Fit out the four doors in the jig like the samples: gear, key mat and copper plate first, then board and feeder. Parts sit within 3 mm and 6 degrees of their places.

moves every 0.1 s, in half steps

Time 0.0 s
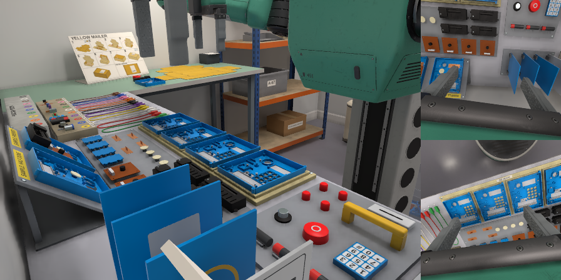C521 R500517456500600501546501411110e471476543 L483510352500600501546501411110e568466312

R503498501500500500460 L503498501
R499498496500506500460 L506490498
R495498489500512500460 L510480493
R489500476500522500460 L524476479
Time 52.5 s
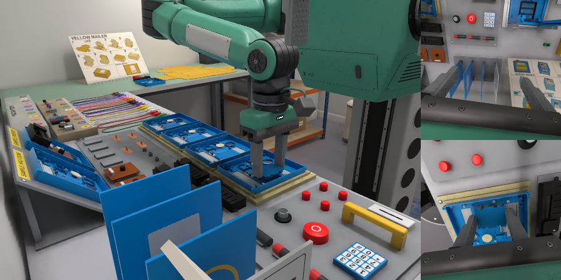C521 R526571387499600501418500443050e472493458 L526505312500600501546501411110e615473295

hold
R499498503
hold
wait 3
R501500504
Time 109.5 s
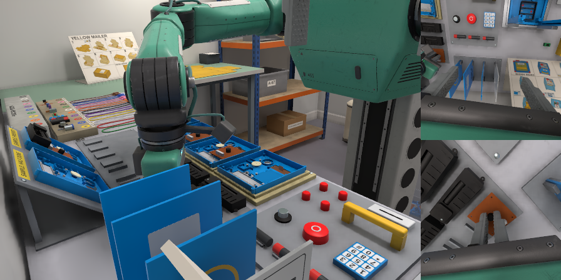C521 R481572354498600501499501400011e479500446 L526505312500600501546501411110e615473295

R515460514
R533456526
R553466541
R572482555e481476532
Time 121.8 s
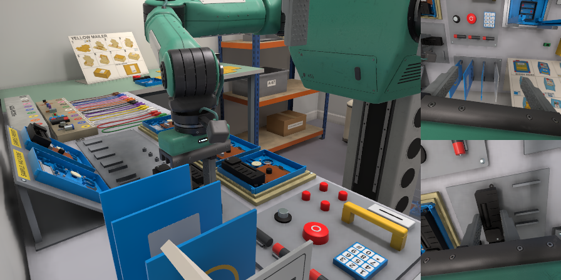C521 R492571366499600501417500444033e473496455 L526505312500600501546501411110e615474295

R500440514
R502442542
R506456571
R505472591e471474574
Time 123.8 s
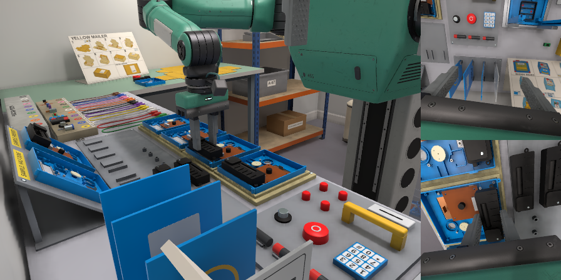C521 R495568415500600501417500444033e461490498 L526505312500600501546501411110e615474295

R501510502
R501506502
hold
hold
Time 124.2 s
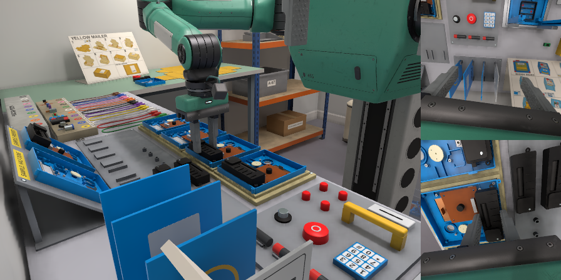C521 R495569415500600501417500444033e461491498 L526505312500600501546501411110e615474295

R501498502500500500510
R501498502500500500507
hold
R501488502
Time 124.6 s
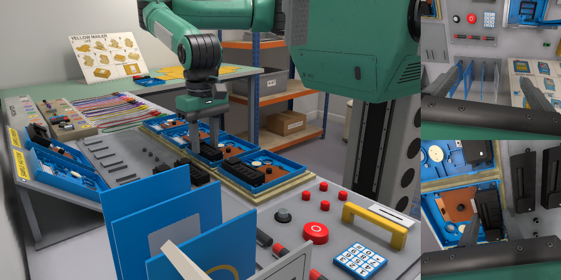C521 R495569415500600501417501444040e461491498 L526505312500600501546501411110e615474295

R500476500
R495468489
R487468475
R479478452
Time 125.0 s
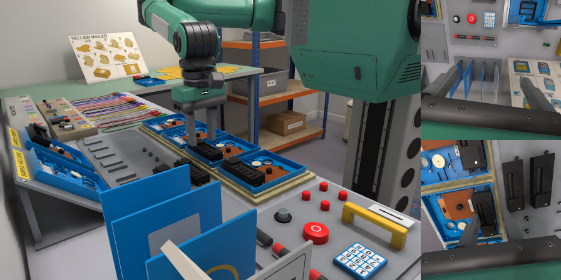C521 R493562410500600501417501444040e461488496 L526504312500600501546501411110e615474295

R471492437
R475510442
R480522458e507510457
R489526476e503512473
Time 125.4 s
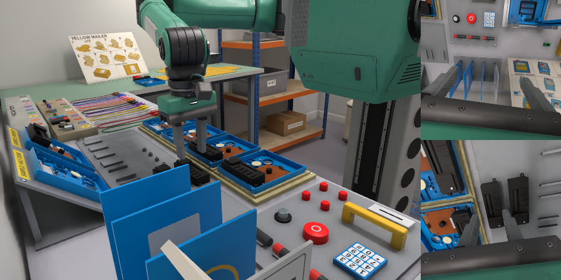C521 R487566398500600502417501444040e463489486 L526505312500600501546501411110e615474295

R494522492
R500512500
hold
hold
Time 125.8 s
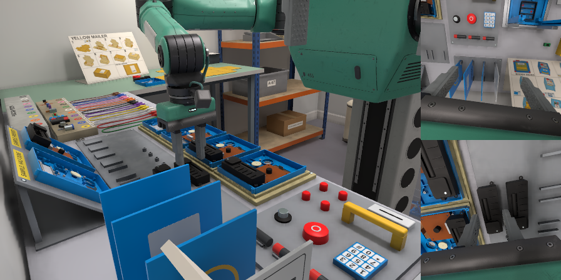C521 R487568398500600501417501444040e463491484 L526505312500600501546501411110e615473295

R501510502
R499522503
R499524503
R501520502
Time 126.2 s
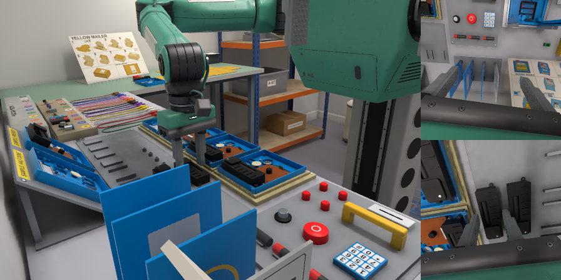C521 R487572397500600501417500444040e463493484 L526505312500600501546501411110e615473295

R502512503
hold
hold
R501498502500500500483
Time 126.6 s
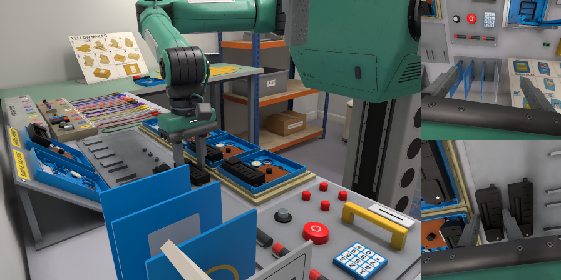C521 R487574398500600501417500444040e463494484 L526505312500600501546501411110e615473295

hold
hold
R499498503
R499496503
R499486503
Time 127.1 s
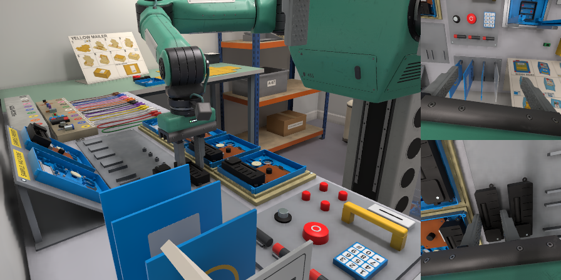C521 R487573398500600501417501444033e463494483 L526505312500600501546501411110e615473295

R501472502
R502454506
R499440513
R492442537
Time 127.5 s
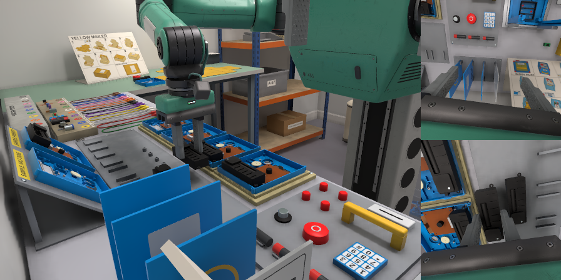C521 R487565398500600501417500444034e463489486 L526505312500600501546501411110e615473295

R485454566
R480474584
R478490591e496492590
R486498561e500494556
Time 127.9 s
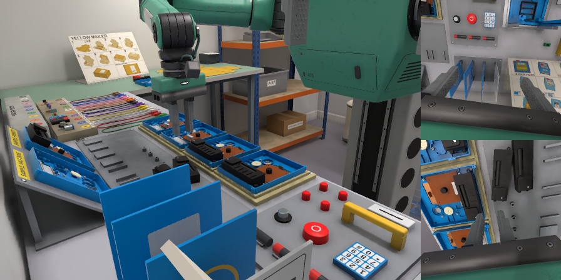C521 R482558417500600501417500444023e461485503 L526504312500600501546501411110e615473295

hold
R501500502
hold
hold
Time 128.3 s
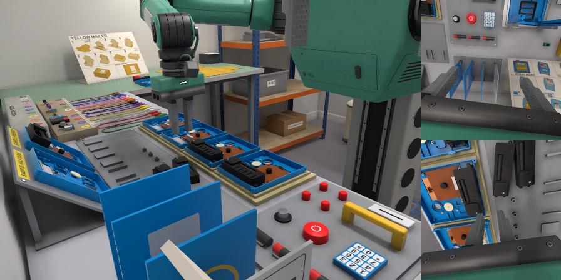C521 R482558417500600501417501444023e461485506 L526505312500600501546501411110e615473295

R501498502
R500498493500504500500
R498500480500510500516
R498504465500514500500
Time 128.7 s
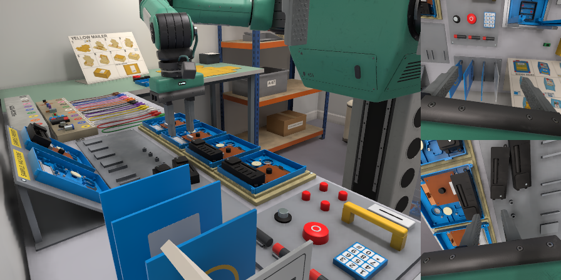C521 R481559414500600501415501448039e461485503 L526504312500600501546501411110e615473295

R498510455498518501500
R498526462498520501500
R499540477500518500500
R499540491500514500500
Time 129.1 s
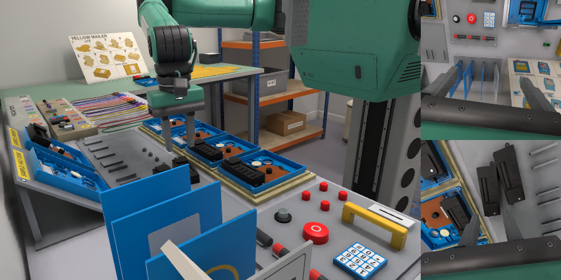C521 R481565407500600502408501460039e461489495 L526505312500600501546501411110e615473295

R500528500498512501500
R501512502
hold
hold
R501506502
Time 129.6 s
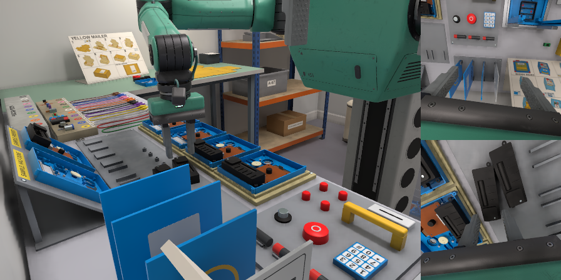C521 R481568406499600501407500464039e461491494 L526505312500600501546501411110e615473295

R500514500502500499500
R500522500
R501524502
R502516503
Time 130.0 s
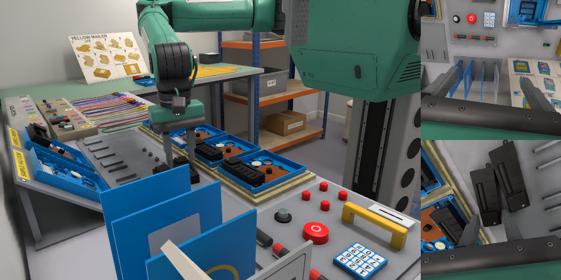C521 R481573406500600502407501464039e461493493 L526505312500600501546501411110e615473295

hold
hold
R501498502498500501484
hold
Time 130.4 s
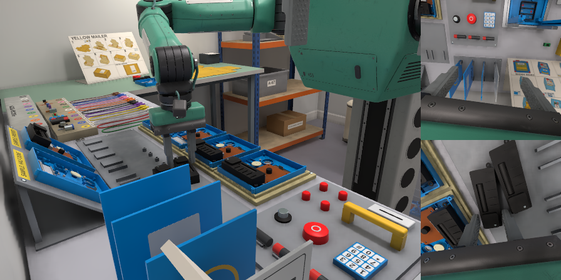C521 R481573406500600501407500464034e461494493 L526505312500600501546501411110e615473295

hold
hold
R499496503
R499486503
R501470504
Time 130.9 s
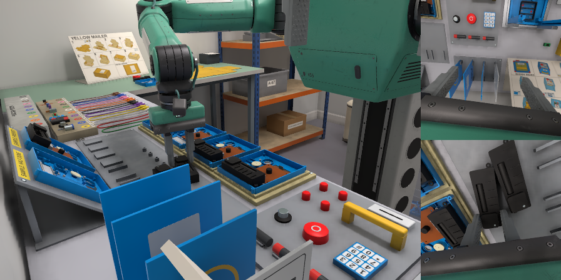C521 R481573406499600501407500464033e461493493 L526505312500600501546501411110e615473295

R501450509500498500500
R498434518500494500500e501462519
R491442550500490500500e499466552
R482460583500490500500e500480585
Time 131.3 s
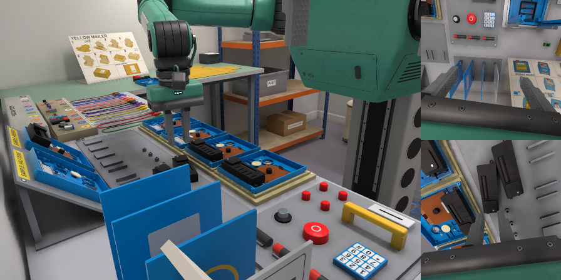C521 R480561411499600501408500460023e461486500 L526505312500600501546501411110e615473295

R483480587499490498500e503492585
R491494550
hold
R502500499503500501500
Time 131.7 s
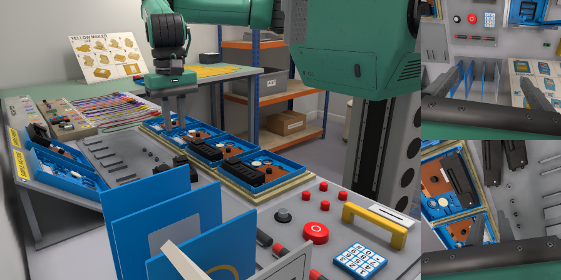C521 R477558422500600500410500456023e462485512 L526504312500600501546501411110e615473295

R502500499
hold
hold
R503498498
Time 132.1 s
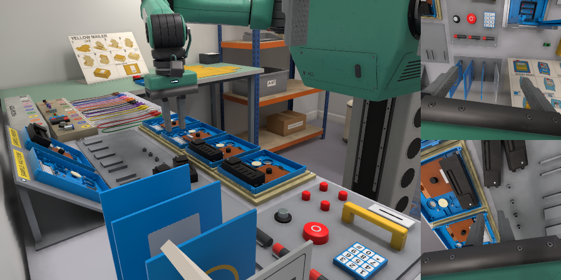C521 R478558422500600502410501456023e462485511 L526505312500600501546501411110e615473295

R505498487500502500515
R510498472500506500500
R512498458500508500500
R515504448500510500500
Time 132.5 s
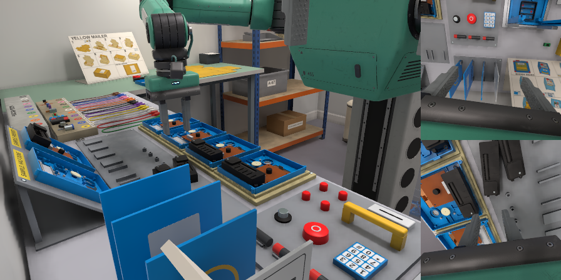C521 R479558416500600502409501459038e461485505 L526505312500600501546501411110e615473295

R517514440498510501500
R515528448498510501500
R509538467498510501500
R504538485498508501500
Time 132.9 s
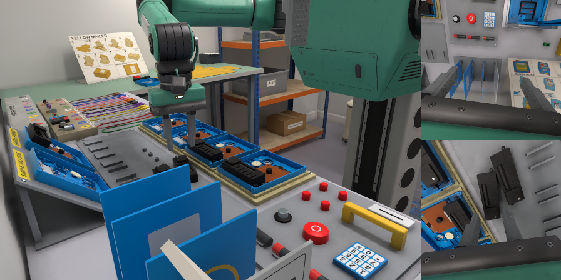C521 R482564405499600502406500466038e462489493 L526505312500600501546501411110e615473295

R502530496498506501500
R501518502
hold
hold
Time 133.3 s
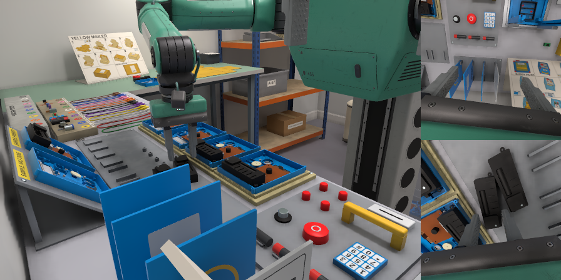C521 R482569404499600501405500469038e462492492 L526505312500600501546501411110e615473295

R501498502
R501506502
R502514499499500498500
R502518499
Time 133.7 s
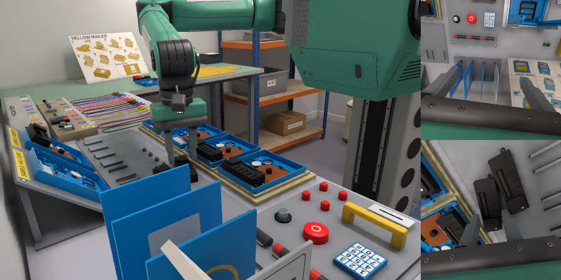C521 R482571404500600501405500469038e462493491 L526505312500600501546501411110e615473295

R501516502
R502512503
R502510503
hold
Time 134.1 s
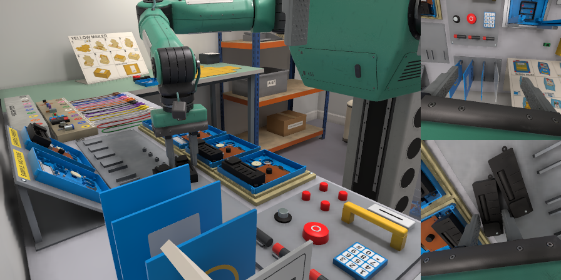C521 R482574404500600501405500469038e462495491 L526505312500600501546501411110e615473295

hold
R499498503500500500485
hold
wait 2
R501498502
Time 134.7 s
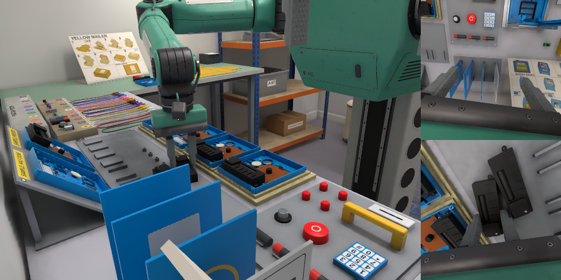C521 R482574404500600501405500469033e462495491 L526505312500600501546501411110e615473295

R501492502
R501484502
R501474502e501482497 Le496498501
R501466502
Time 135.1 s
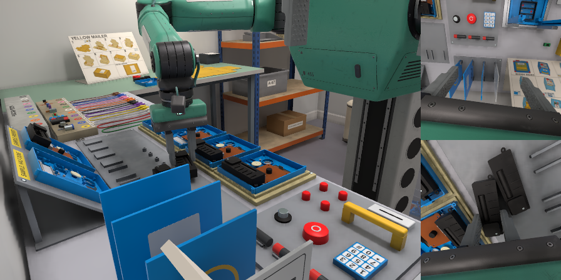C521 R482570404500600501405500469033e462493491 L526504312500600501546501411110e615473295

R502460503
R502462503
R501474502
hold
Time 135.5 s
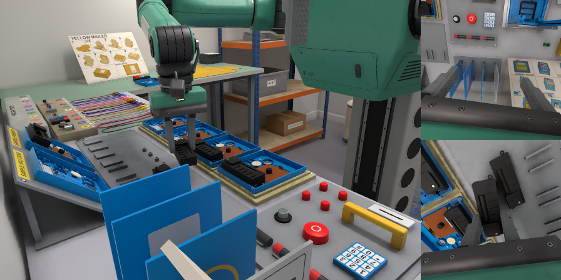C521 R482564404500600501405500469033e462489492 L526504312500600501546501411110e615473295

R499498503
hold
R501496504
R500486510500496500500
R498476518500492500500
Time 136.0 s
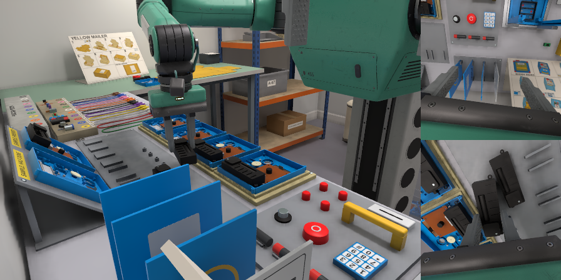C521 R482563404500600501405500468033e462488493 L526505312500600501546501411110e615473295

R492476542500490500500
R489480568500488500500
R483488592500486500500
R479496604500484500500e505494606
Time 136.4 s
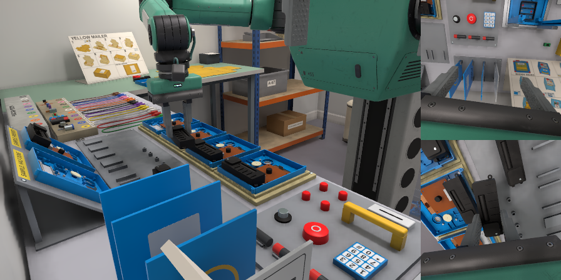C521 R480559418500600501409500459033e461486507 L526505312500600501546501411110e615473295

R478500610500484500500e512496606
R480502608503486501500e517502610
R483514595503486501500e519510591
R486528571502486499500e517516566
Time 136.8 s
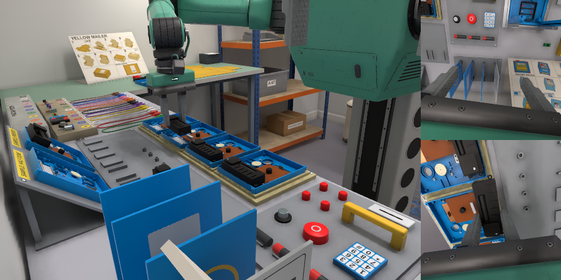C521 R475561440500600501414500449033e465487530 L526505312500600501546501411110e615473295

R492532542500490500500
R498528518500492500500
R501516504
hold
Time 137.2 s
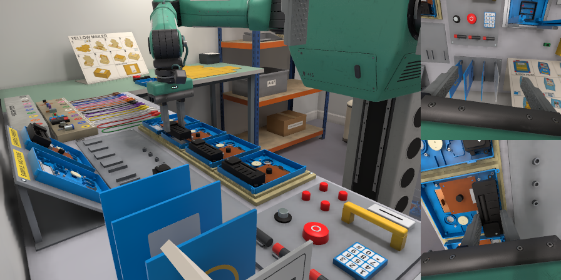C521 R474566446501600501417501444033e466489535 L526504312500600501546501411110e615473295

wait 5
R503498501
hold
hold
hold
R501504502
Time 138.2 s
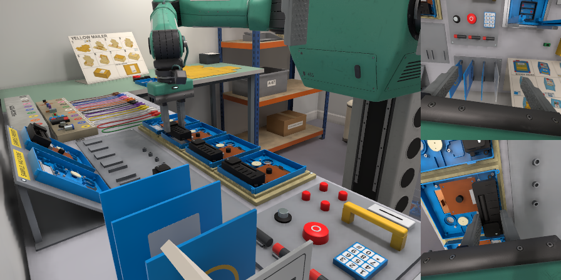C521 R474567445500600501417501444033e466489535 L526504312500600501546501411110e615473295

R501510502
R501512502501498502500
R501510502
R501506502
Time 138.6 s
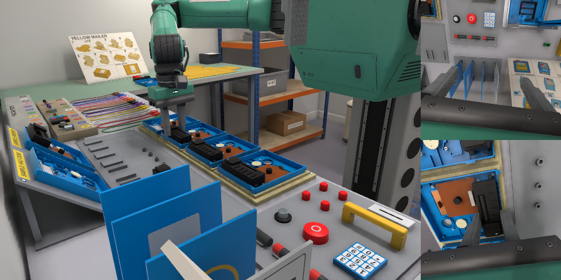C521 R474569446500600502418501443033e466491534 L526504312500600501546501411110e615473295

hold
hold
hold
R501498502500500500510
R501498502500500500507
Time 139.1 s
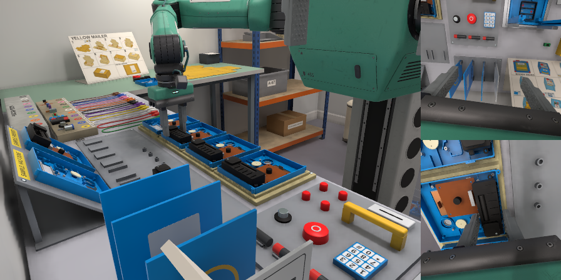C521 R474569446500600501418501443043e466491535 L526505312500600501546501411110e615473295

hold
hold
R500496500
R501486502
R502474499
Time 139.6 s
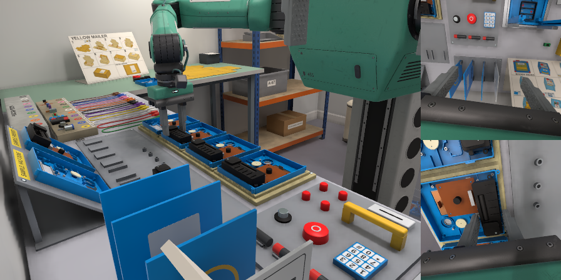C521 R474568445500600501418501443040e466490535 L526505312500600501546501411110e615473295

R504466481
R504466456
R504476429
R505488412e480490407
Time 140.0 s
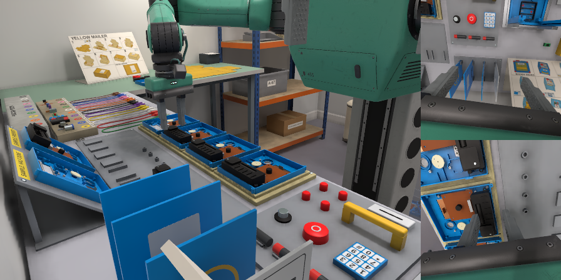C521 R474562436500600501418501443040e464488526 L526504312500600501546501411110e615473295

R506496406e483496398
R506498403498502501500e489500396
R506500403
R506498406
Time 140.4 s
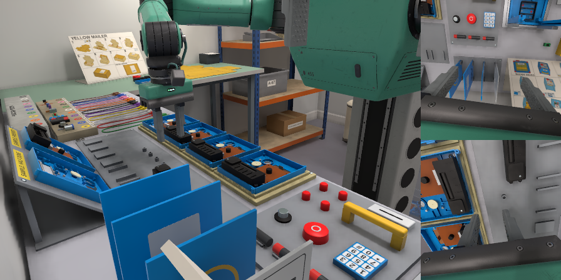C521 R475562415499600502417501444040e461487504 L526505312500600501546501411110e615473295

R506498406
R505504409
R504514424
R502524440
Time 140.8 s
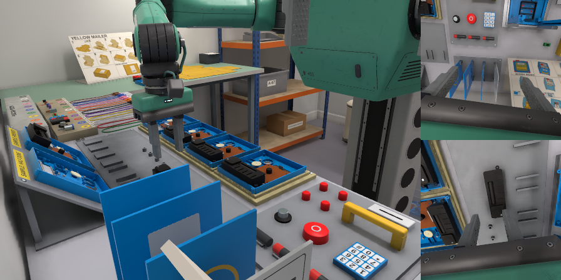C521 R476563395499600502417500444040e463489485 L526505312500600501546501411110e615472295

R502528467
R501526487
R501514497
R501504502
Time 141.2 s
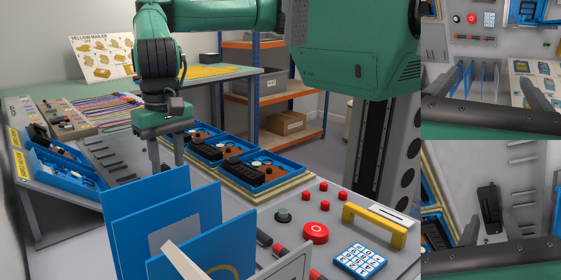C521 R476569390499600501417500444040e464493479 L526505312500600501546501411110e615472295

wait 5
R499498503
hold
hold
R501498504
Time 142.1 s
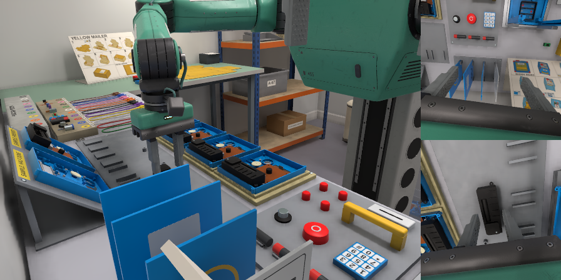C521 R476569390499600501417500444040e464493479 L526505312500600501546501411110e615472295

hold
R501502502500502500500
R501512502
R501520502
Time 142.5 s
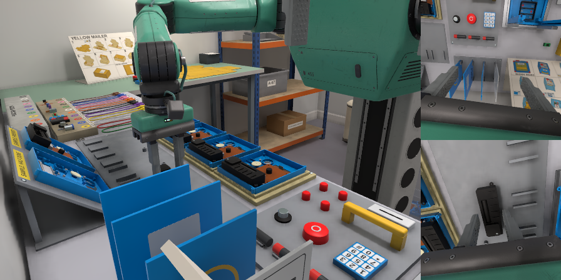C521 R476570390499600501417500444040e464494479 L526505312500600501546501411110e615472295

R499524503
R501520504
hold
hold
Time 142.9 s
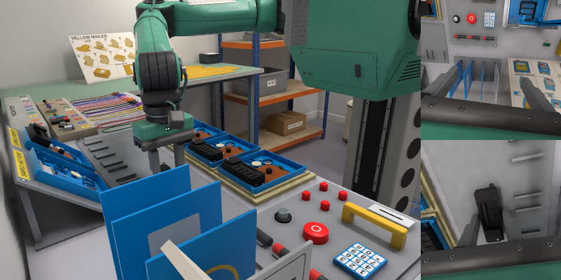C521 R476574390499600501417500444040e464496479 L526505312500600501546501411110e615472295

R501498502500500500483
hold
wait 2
R501496502
R501484502
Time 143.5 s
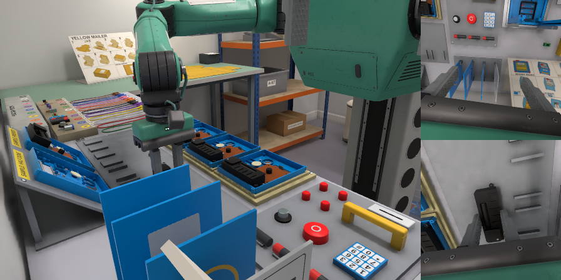C521 R476574390499600501417500444033e464496479 L526505312500600501546501411110e615472295

R501468504
R500446510
R496434522e496464522
R487442555e491462555
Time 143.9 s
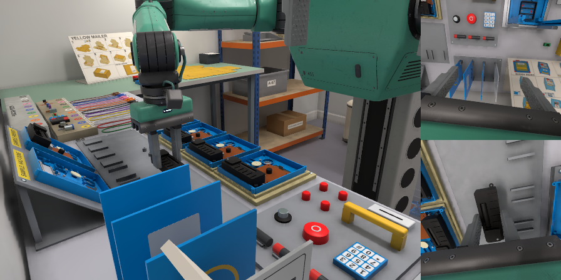C521 R476566391499600501417500444033e463490482 L526505312500600501546501411110e615472295

R481462589
R475482605
R476492609
R476498609
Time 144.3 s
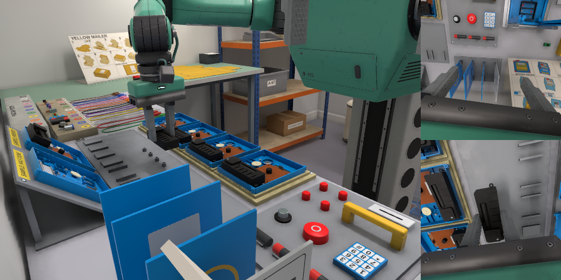C521 R470559413499600501417500444033e461487504 L526504312500600501546501411110e615473295

R476498609e508496606
R474498610e514500605
R475500612e521502607
R475500612e527504603
